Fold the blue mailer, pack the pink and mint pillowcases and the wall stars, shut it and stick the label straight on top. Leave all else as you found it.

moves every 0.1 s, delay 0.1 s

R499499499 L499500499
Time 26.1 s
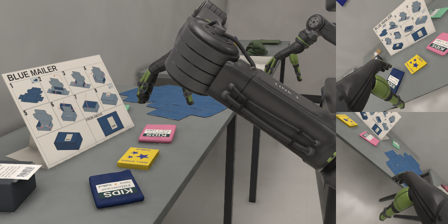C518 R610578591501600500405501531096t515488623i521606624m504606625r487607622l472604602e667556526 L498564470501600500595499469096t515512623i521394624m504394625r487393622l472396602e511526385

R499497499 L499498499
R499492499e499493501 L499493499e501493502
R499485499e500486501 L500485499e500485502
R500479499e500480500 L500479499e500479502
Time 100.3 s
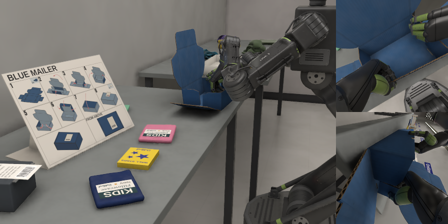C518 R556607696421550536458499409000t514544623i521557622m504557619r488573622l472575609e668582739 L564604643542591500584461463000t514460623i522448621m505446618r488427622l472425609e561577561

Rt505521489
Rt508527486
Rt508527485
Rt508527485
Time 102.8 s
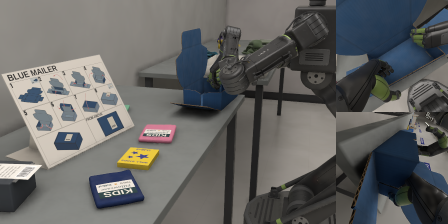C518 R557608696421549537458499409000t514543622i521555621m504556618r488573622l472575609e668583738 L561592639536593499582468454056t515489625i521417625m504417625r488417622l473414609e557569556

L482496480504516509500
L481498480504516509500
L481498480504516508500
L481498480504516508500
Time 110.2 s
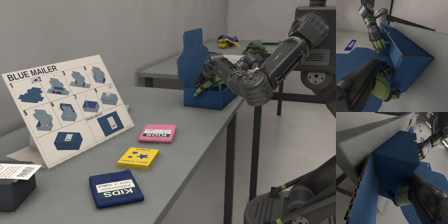C518 R557608696421549537457500410000t515544622i521556621m504556618r488573622l472575609e668583738 L534606641448581527456502410050t515485625i521419625m504421625r488421622l473420609e568575538

L497510497491498489500t500496500m500505500r500506500l500506500
L498509497491498489500m500501500r500506500
L498508497491499489500t499496500r500506500l500505500
L498507498491499489500t499496500m500499500r500506500l500505500
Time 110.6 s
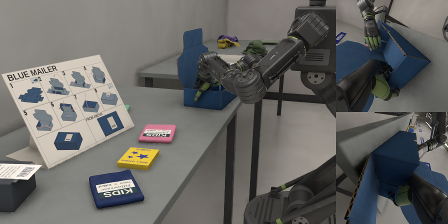C518 R557608696421549537457500410000t515544622i521556621m504556618r488573622l472575609e668583738 L534610639462592514458497409046t516481625i521416625m504423625r488428622l473426609e564574543

L498507499492499489500t500496500r500506500l500505500
L499507499493499490500t500495500r500500499l500505500
L499506498495499492500t500495500r500499500l500505500
L499505498497500495500t500495500r500498500l500505500
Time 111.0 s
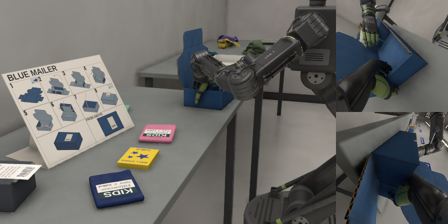C518 R557608696421549537457500410000t515544622i521556621m504556618r488573622l472575609e668583738 L534613639476597504458493409041t515476625i521416625m504423625r487431621l473432609e561573549

L499504498t500495500l500505500
L498502497t500495500l500505500
L498501497t500495500l500505500
L498500497t500494498i500504500m500503499r500496500l500487500
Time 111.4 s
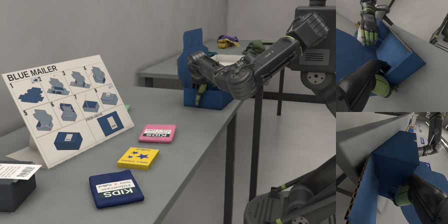C518 R557608696421549537457500410000t515544622i521556621m504556618r488573622l472575609e668583738 L534614638479598502458493410036t515471625i521416625m504423625r487429622l472437609e561573549

L498500497t502484494i500511500m500506499
L498500497t503474489i500516499m500508498
Lt503476489i500514498m500509498r501504499
L499499499t502476490i500513498m500512497r501507499l500501500
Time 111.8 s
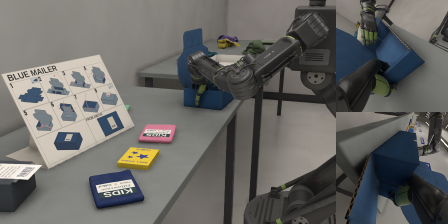C518 R556608696421549537457500410000t515544622i521556621m504556618r488573622l472575609e668583738 L533614637479598502458493410026t516464623i521423625m504424625r487425622l472424609e562573548

hold
hold
L500499500i499512498m501511498r500506499l500501500
Lt502477490l500501500
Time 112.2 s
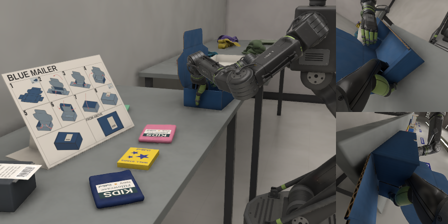C518 R556608696421549537457500410000t515544622i521556621m504556618r488573622l472575609e668583738 L533614637480598502458493410022t516463623i521425625m504426625r488428621l472425609e562573548

hold
Lt502476490i500511498m500510498r500505499l500502500
hold
hold
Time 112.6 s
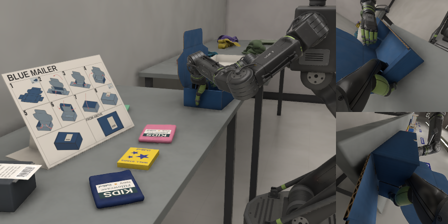C518 R556608696421549537457500410000t515544622i521556621m504556618r488573622l472575609e668583738 L533614636479598502458493410019t515462623i521428625m504429625r487430621l473427609e562573548

L501498501
Lm500508497r501505499l500502500
Lt503477490i500509498m500509497
L501499502
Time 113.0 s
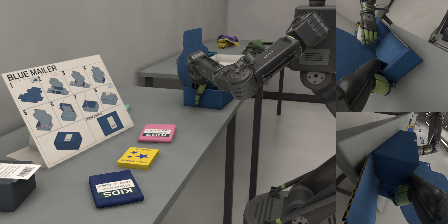C518 R556608696421549537457500410000t515544622i521556621m504556618r488573622l472575609e668583738 L533614636479598502458493410015t515461622i521430625m504430625r488432621l473428609e562573548

Ll500502500
Lr500504499
Lr500504499
hold
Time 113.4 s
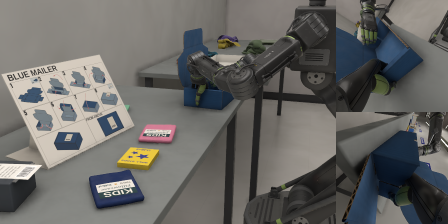C518 R556608696421549537457500410000t515544622i521556621m504556618r488573622l472575609e668583738 L533614636479598502458493410013t516459622i521431625m504432624r488433621l473431609e561572548

Lr500504499
hold
Lt502479491r500504499
Lt502478491i499508498m500508498l500502500
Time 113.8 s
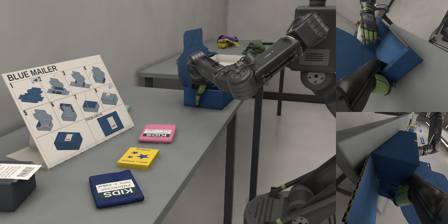C518 R556608696421549537457500410000t515544622i521556621m504556618r488573622l472575609e668583738 L533614636479598502458493410012t516459622i521431624m504432624r488433621l473431609e561572548

hold
Lt502478490r500504499
Li500507498r500504499l500499500
Lt503477490i500508498m501508497l500502500
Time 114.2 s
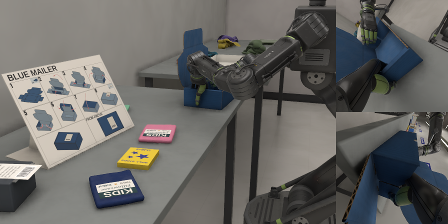C518 R556608696421549537457500410000t515544622i521556621m504556618r488573622l472575609e668583738 L533614636479598502458492410009t515458622i520433624m504434625r487435621l473432609e561572548

Lr501504499
Lm500508497
Lt502480491i500507498m500508497r500504499l500502500
Lr500504499
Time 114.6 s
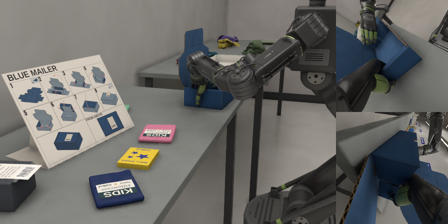C518 R556608696421549537457500410000t515544622i521556621m504556618r488573622l472575609e668583738 L533614636479598502458493410004t516455622i521436624m504436624r488436621l473435609e561572548

hold
Lt502479490
Lr500504499
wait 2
L502500503505500505500m500508497
L503500502509501510500
L505500501511501512500r501505499
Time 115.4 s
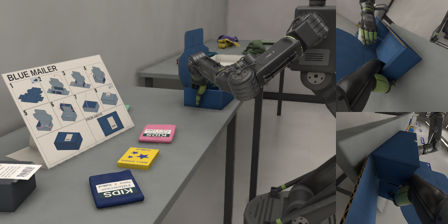C518 R556608696421549537457500410000t515544622i521556621m504556618r488573622l472575609e668583738 L532615636473596507458495409004t515455622i521436624m504436624r487436621l473435609e564573544

L505500501511501512500
L505501502511502513500
L504502502511502513500r500506498
L504502502511502513500r500506498
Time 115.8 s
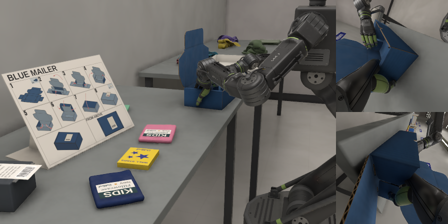C518 R556608696421549537457500410000t515544622i521556622m504556619r488573622l472575609e668583738 L533614636456587522457501410004t516456623i521437623m504437624r488437621l473435609e570575536

L505504501510503513500r500505498
L505508500507503510500t499476489i500504499m500505498r500503499
L505512499t500473486i500505498r501500500
L505516499
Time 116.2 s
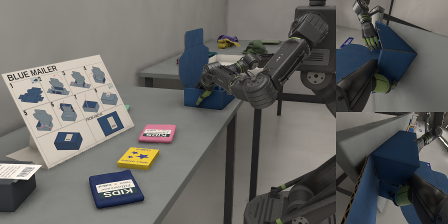C518 R557608696421549537457500410000t515544622i521556621m504556619r488573622l472575609e668583738 L532614636449582527457503410004t519458624i521439623m504439624r488438621l473435609e573576534

L505518500r500501500
L505519499504503505500
hold
Lr500501500
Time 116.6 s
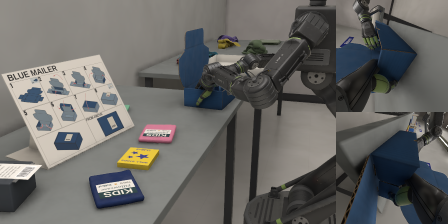C518 R557608696421549537457500410000t515544622i521556621m504556619r488573622l472575609e668583738 L533614636449582527458503409004t519458624i521439623m504439624r487438621l473435609e573576534

hold
hold
Lt500484493i500503499m500502499r500500499
Lt500499500i500501500m500501500r500500499
Lt500502500i500498500m500498500r500498500l500498500
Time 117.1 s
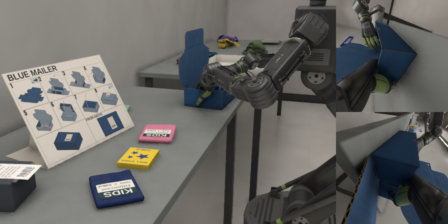C518 R557608696421550537457500410000t515544622i521556621m504556619r488573622l472575609e668583738 L533614636449582527458503409005t518459624i521439623m504438624r487438621l473435609e573577534

Lt500502500i500496500m500496500r500497501l500497500
Li500497500m500497500
Li500501500m500501500r500499500
Lt500498499i500506500
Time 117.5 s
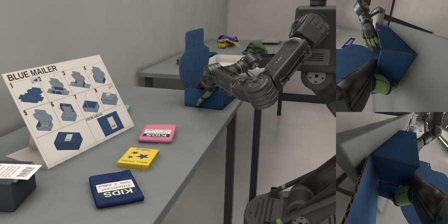C518 R557608696421550537457500410000t515544622i521556621m504556619r488573622l472575609e668583738 L533614637450581529456505410013t519464624i521436623m504435624r487435622l473433609e573576533

Lt500497499i500506500
hold
Lt500496499
hold
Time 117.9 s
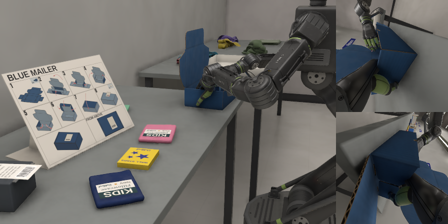C518 R557608696421550537457500410000t515544622i521556621m504556619r488573622l472575609e668583738 L533614637450581530456505410009t519464624i521442622m504438624r487435621l473433609e573576533

Lt500495498
Li500501499
Lt499494498
Li500502499
L501514497
L501506497t500493498
L501498498504503504500
L499491499509506502500
L497490499511507501500t499492498
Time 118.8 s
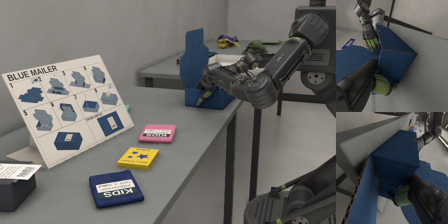C518 R557608696421550537458500409000t515544622i521556621m504556618r488573622l472575609e668583738 L534613637451581532454507412009t520464624i521442622m504438624r487435621l473433609e573575532

L497497499i499502500
L499505500t498491497
L500508501t497491497
L500510501i500503499
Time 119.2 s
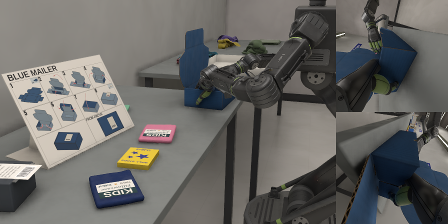C518 R557608696421550537457500410000t515544622i521556621m504556619r488573622l472575609e668583738 L533612636452578540450514414009t520464624i520442623m504438624r487435621l473433609e574575531

L500514501i500503499
L500516501t497490497
L500516500
Lt498489496
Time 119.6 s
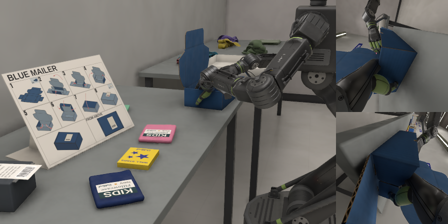C518 R557608696421549537457500410000t515544622i521556621m504556619r488573622l472575609e668583738 L533613637453579540451515414008t518464624i520443623m504438624r487435621l473433609e574575531

hold
Li501503499
R498506500 L500514501t499489496
R498506498 L500512501
R497506497 L500509501501502503500t499488496
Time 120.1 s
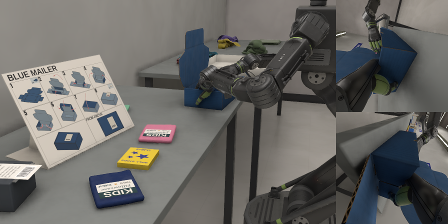C518 R557608696421549537457500410000t515544622i521556621m504556619r488573622l472575609e668583738 L533613637454579540451514414008t518463624i521443623m504438624r487435621l473433609e574575531

R497506496 L500506501
R497506497 L500505501i499503498
hold
Lt499487496
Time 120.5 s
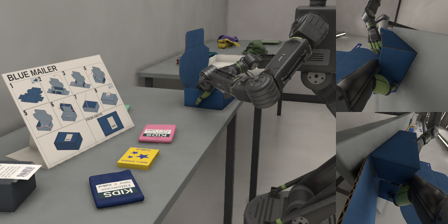C518 R556608695421549537457500410000t515544622i521557622m504556619r488573622l472575609e667584737 L533613637453579540450514415008t518463624i521442623m504438624r487435621l473433609e574575531

hold
hold
Lt496484495i500511496m500511495
Lt497479492m500511494
Lm501511494
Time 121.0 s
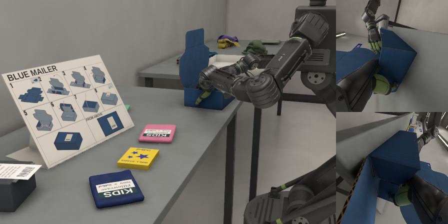C518 R556608695421549537457500410000t515544622i521557622m504556619r488573622l472575609e667584737 L533613637453579540450514414005t518463624i521443622m504442622r487435621l473433609e574575531

Lt497478492m501511494
hold
Lt498478492
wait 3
Rt501504499i500493497m500495498
Rt500499500i500499500m500499500
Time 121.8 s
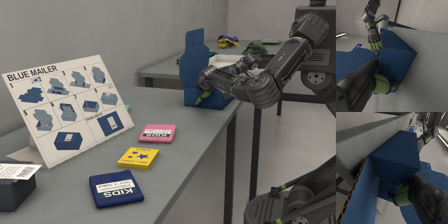C518 R556608694421549537457500410000t515543622i521557622m504556619r488573622l472575609e667584737 L533613637453579540450514415004t518463625i522444622m504443621r487435621l473433609e574575531

Rt500498500i500502500m500502500r500502500l500502500
Rt501498499i500505500m500505500r500505500l500505500
Rt501485501i500514502m500510502r500510500l500511500
Rt501469501i500526503m500524505r500515500l500516499
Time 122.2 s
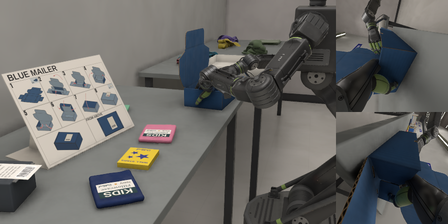C518 R556609694422550537457500410009t515537622i521563622m504561619r487578622l472581609e667584737 L533613637453579540450514415004t518463625i522444622m504443621r487435621l473433609e574575531

Rt500473502i500520503m500521506l501509499
Ri500510501r500504499l501502500
Rt500495500i500502500m500505501r500496499l500496501
Rt500499500
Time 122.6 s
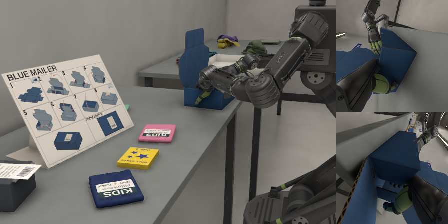C518 R556609694422551537457499410056t515511624i521582625m504581625r487587621l473589609e666584737 L533613637453579540450514415004t518463625i522444622m504443621r487435621l473433609e574575531

Rl499499500
Rm500501500l500498500
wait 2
R502491502500500498500
R507469503497500493500
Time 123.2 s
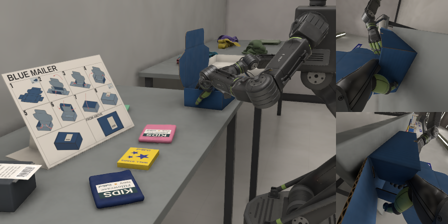C518 R556609694422551536457500410057t515511624i521583625m504583625r487584621l472585609e666583738 L533613637453579540450514415004t518463625i522443622m504443621r487435621l473433609e574575531

R511453506495499490500
R514450511494498487500
R516461521493497487500
R518477535491496490500
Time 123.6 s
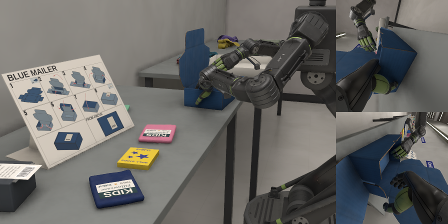C518 R561591698431566531459499409057t515511624i521583625m504583625r487584621l472585609e664564750 L533613637453579541450514415004t518463625i522443622m504443622r487435621l473433609e574575531

R518489545490496492500
R517494549490497492500e533463507
R517496549490497493500e528477501
R518498549490496493500e521483499
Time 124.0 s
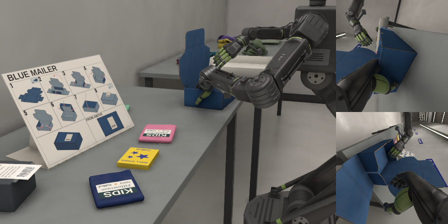C518 R570587717439577517463491407057t515511624i521583625m504583625r487584621l472585609e678547754 L533613637453579540450514415004t518463625i522443622m504443622r487435621l473433609e574575531

R518497550490495492500e513485500
R517496550490495492500e506492500
R516501547491496493500
R514516539492496494500
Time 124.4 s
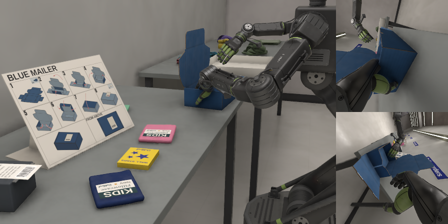C518 R578586738447585502468482407057t515511624i521583625m504583625r487584621l472585609e682544754 L533613637453579541450514415004t518463625i522443622m504443622r487435621l473433609e574575531

R511532527494497495500
R505545513497499497500
R501546503
R499528498
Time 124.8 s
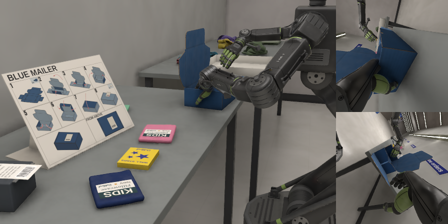C518 R583601748452587493469476408057t515511624i521583625m504583625r487584621l472585609e679554752 L533613637453579541450514415004t518463625i522443622m504443622r487435621l473433609e574575531

hold
R500499499
hold
R499501496
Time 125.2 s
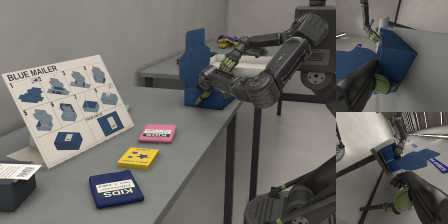C518 R583605748452587494469476408057t515511624i521583625m504583625r487584621l472585609e679554752 L533613637453579541450514415004t518463625i522443622m504443622r487435621l473433609e574575531

R496508484500501500500
R493510472500502500500e502502499
R492499470e501497501
R492488471500501499500e500494502
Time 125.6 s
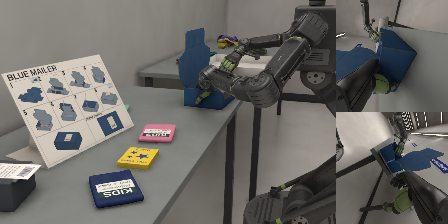C518 R581607742451587495467477408051t515511624i521579625m504575623r487584621l472585609e680554752 L533613637453579540450514415004t518463625i522444622m504443621r487435621l473433609e574575531

R491480471i500506501m500512503e498494502
R490474475i500508501m501512503
R490471477i500506500m501511502
R490473476i500501500m501509501
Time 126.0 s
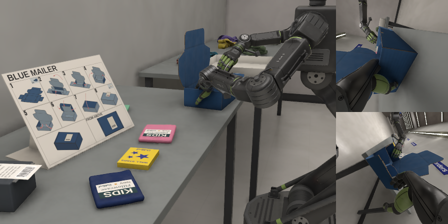C518 R577598731452587495466477409057t515511624i521584626m503581625r487584621l472585609e678552753 L533613637454579541449514415004t518463625i522444622m504443622r487435621l473433609e574575531

R489477474i500499500
R487479472i500498500
R486482470m501501500
R485486469m501500500
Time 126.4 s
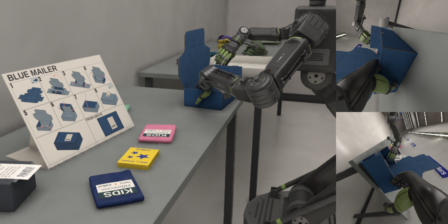C518 R571588720452588495466477409060t515511624i521583626m504588626r487584621l472585609e672554753 L533613637454579541449514415004t518463625i522444622m504443622r487435621l473433609e574575531

R485489468m501499500
R485492468501500501500m500498500
R487496470505502502500m500498499
R488500472508503503500m500498499
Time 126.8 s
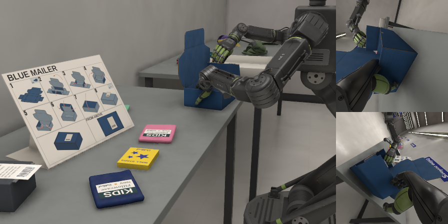C518 R565584707452587497466478408058t515511624i521583626m505585626r487584621l472585609e663559752 L533613637454579541449514415004t518463625i522444622m504443622r487435621l473433609e574575531

R490505473509504504500
R490510474509504504500m499499500
R492515477510504504500m499499500
R493520482510504504500
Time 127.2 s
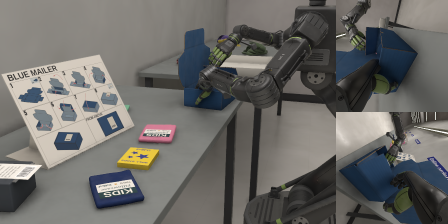C518 R560587696447584511462489408057t515511624i521582625m504584625r487584621l472585609e654564750 L533613637454579541449514415004t518463625i522444622m504443622r487435621l473433609e574575531

R495525486508504504500
R497527491507503505500i501503500
R500528497505502505500
R501525500503501504500
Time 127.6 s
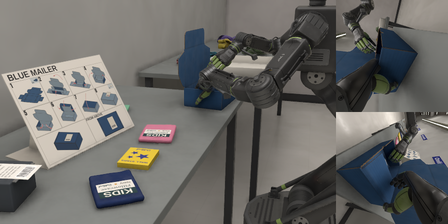C518 R558597691442578523458496409057t515511624i521582625m504583625r487584621l472585609e654572746 L533613637454579541449514415004t518463625i522444622m504443622r487435621l473433609e574575531

R501515501
hold
hold
hold
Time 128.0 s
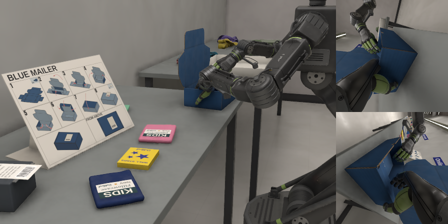C518 R559602691440576525458497409058t515511624i521584625m504583625r487584621l472585609e656573745 L533613637454579541449514415004t518463625i522444622m504443622r487435621l473433609e574575531

R500506501500501496500t500505500i500495500m500495500r500495500l500496500
R501512501498501492500
R501512502497501489500t500505500i500501500m500495500r500495500l500496500
R501510502497502487500t500504500i500503500m500495500r500495500l500496500
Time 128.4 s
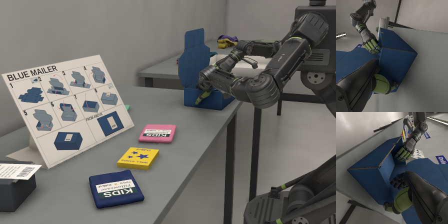C518 R559606691447581524457498410050t515515624i521580625m504579625r487580621l472581609e654573745 L533613637454579541449514415004t518463625i522444622m504443622r487435621l473433609e574575531

R501509502497502486500t500504500m500495500r500495500l500496500
R501509503497501485500t500504500m500499500r500495500l500496500
R501508503497501485500t500504500m500501500r500496500l500496500
R501507502497501486500t500504500r500496500l500496500
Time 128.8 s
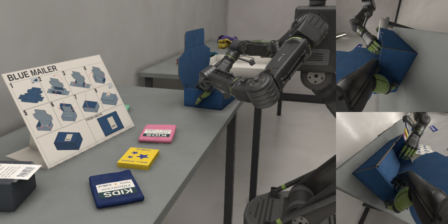C518 R560610692466592521455503411046t515519624i521584625m503577625r488574621l472577609e647572744 L533613637454579541449514415004t518463625i522444622m504443622r487435621l473433609e574575531

R501506501497501488500t500504500r500496500l500496500
R501506501496501489500t500504500m501500500r500501500l500496500
R501506501497500491500t500504500l500495500
R501505502498500494500t499504500l500495500
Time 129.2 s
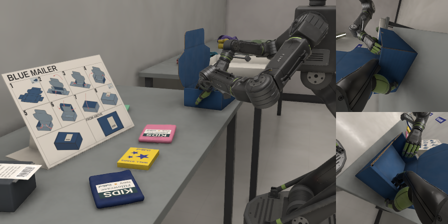C518 R561613692483597516454506411042t516524624i521584625m504578625r487573621l472572609e642572743 L533613637454579541449514415004t518463625i522444622m504443622r487435621l473433609e574575531

R501503502t499504500l500495500
R502502503t500504500r500500501l500494500
Rt500504500l500494500
R501501503t500504500l500499500
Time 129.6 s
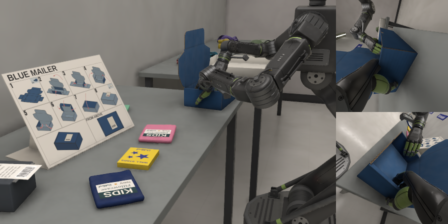C518 R562614693486598515455507411038t515528624i521584625m504578625r487574622l472566610e643572743 L533613637454579541449514415004t518463625i522444622m504443622r487435621l473433609e574575531

R501500503
R501499503t500504499i500497500m500499500r500502500l501512499
R501499503t501515495i500490499m500494499r500500499
R501499502t503525489i500484498m500491498r500497499l501508500
